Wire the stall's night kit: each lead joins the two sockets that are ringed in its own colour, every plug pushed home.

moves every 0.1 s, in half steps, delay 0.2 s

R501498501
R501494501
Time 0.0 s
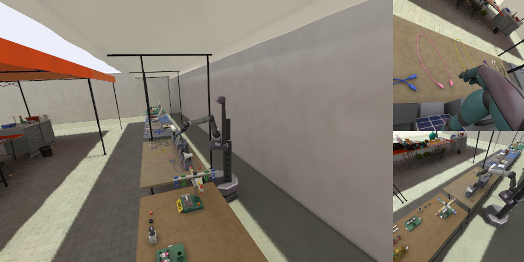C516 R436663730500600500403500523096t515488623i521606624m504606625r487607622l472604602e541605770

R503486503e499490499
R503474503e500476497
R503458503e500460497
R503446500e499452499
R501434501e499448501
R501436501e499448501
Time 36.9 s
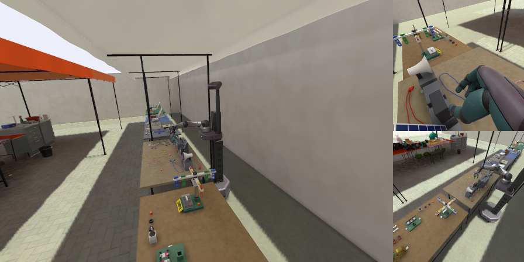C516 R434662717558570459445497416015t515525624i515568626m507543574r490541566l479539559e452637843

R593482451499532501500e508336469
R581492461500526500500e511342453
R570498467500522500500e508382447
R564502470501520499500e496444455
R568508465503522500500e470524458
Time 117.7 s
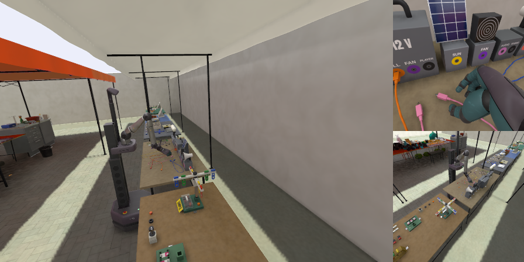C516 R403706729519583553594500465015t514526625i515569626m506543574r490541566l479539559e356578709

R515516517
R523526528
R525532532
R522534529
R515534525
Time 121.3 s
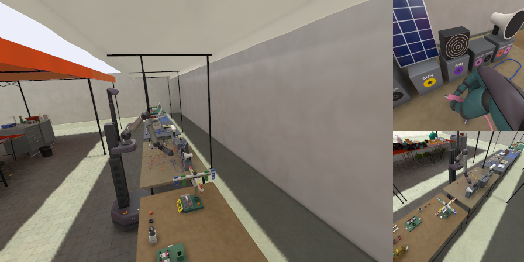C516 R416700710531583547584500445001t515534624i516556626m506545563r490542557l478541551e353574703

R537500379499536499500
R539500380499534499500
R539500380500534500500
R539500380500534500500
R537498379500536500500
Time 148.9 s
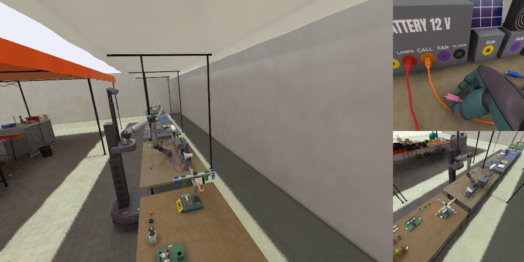C516 R401716749515583554596500473005t516532625i516562626m506543574r490540566l479539560e361588726

Rt499506498i501494498
Rt500518494i503482494m500500498r500501498l500501498
Rt502529488i505473487m500500497r500500497l501500497
Rt502531487i506470486m500500497l501501497
Rm500500497r500500497l501501497
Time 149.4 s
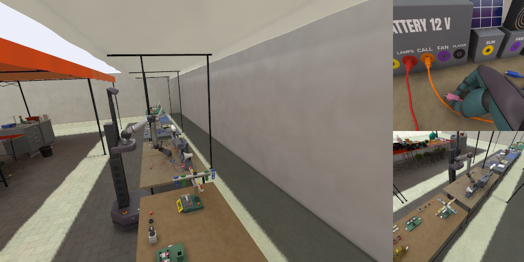C516 R401716749515583554596500473001t517535625i516558626m506544574r490540565l478539559e361588726

R503498494m500500497r500500497
R511496483t502530486m500500497l500500498
R516484471t502531486m500500497r500500497l500500498
R516468463t502528489i505474488m500500497l500500498
R509458464t501519493i504481492m500500497r500501497l500501498
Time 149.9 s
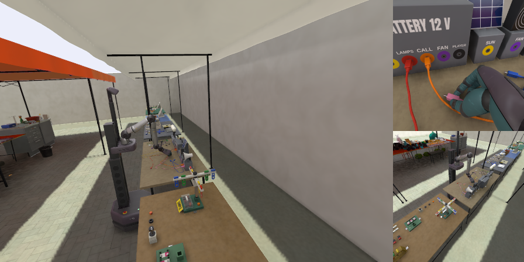C516 R402716749515583554596500473000t516536625i516557626m506544569r490540561l479540555e361588725

R501456470t501515495i503485495m500500497l500501498e480462481
R497466480i501485494m500500497
Rm500501498r499501499l500501499
R498492496i501484494m500501498l500501499
hold
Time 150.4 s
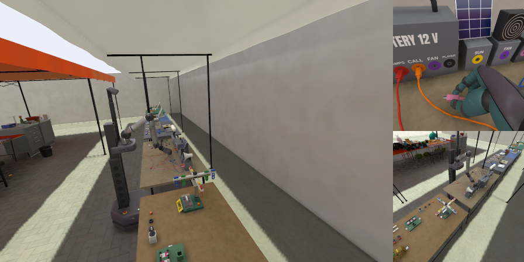C516 R404709742515583554596500473000t514536625i518558627m506544564r490541557l478541552e358581720

Rt502515495r500502499
hold
R500496497
R504488490
R509476479
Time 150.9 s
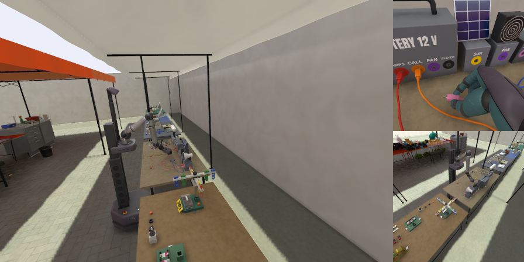C516 R404708742515583554596500473000t515536625i517558626m506545563r490543556l478542551e358580719

R517466461501504499500
R522460444500512500500
R526466431500524500500
R527478424500534500500
R525490421500542500500t501515495i502483494
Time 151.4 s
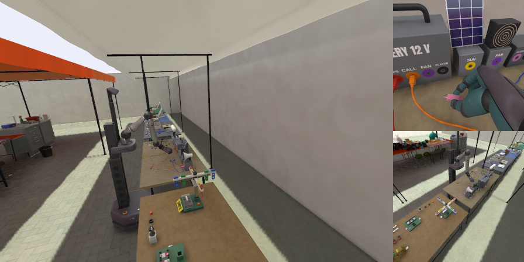C516 R407703736517583554595500470000t515536625i517558626m506545563r490543556l478542551e355576715

R525496421500544500500
R525498424500546500500
R525500424500546500500t501515495
R526500426500546500500t502516495i502482493
R525500424499546499500t501515495i501483493
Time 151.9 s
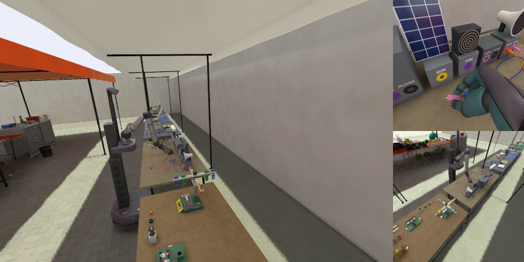C516 R413701720531583547583500445000t514536625i517558627m506545562r490543556l478542551e354574714

R523500426499546499500t502515495
R523500426500546500500i501484494e505516541
R525500427500546500500t504517494i503483493e506518547
R528498427500546500500t504520493i504480492e506522549
R526498426499546501500t504517494i503483493e509528552
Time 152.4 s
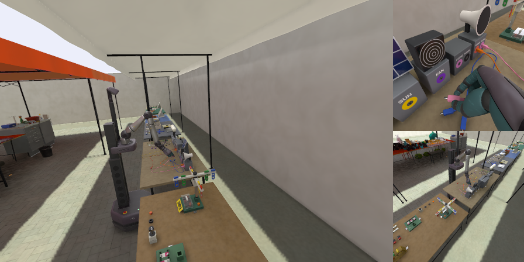C516 R419701703545583534560500420000t512536625i516557626m506545562r490543556l478542551e355576720

R526500426499546501500t503517494e510534559
R528502430499544501500i498484494
R531506438499542499500t505515495i500485494
R538512456499534499500t505518494i501482493
R546520475499524499500t506520493i503478491
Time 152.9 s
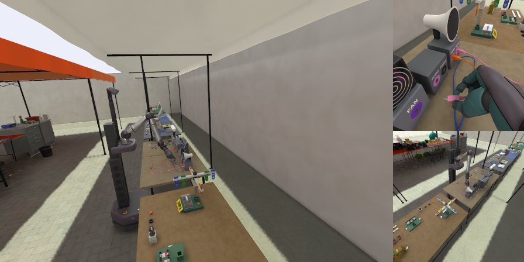C516 R426701687553583517530501405000t512536624i518557626m506545562r490543556l478542551e357582730

R544522492t505523491i504476489
R535520500t503516495i503483494
R520512502t502515495i503484494
R507506501
hold
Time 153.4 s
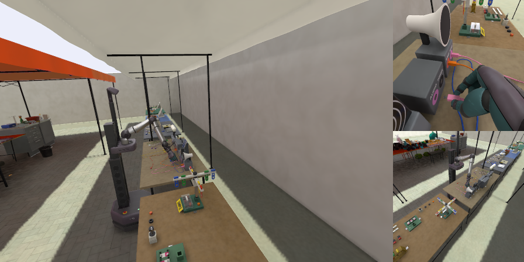C516 R435705681555583508514500401000t514536625i517557626m506545562r490543556l478542551e359597745

hold
hold
R497502497500506500500
R500502500500510500500
R503502503500514500500
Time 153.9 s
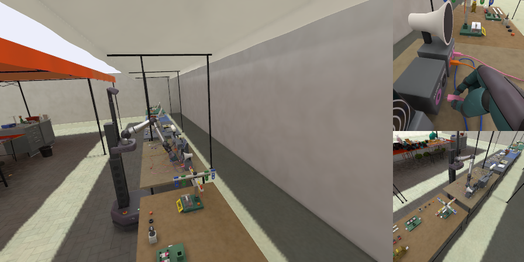C516 R436706682556583508514500401000t513536625i516558626m506545562r490543556l478542551e359600747

R507498510500512500500e461624600
R510494510501508499500e467600570
R512494508e479566540
R509496503e492534514
R509498503e497520506
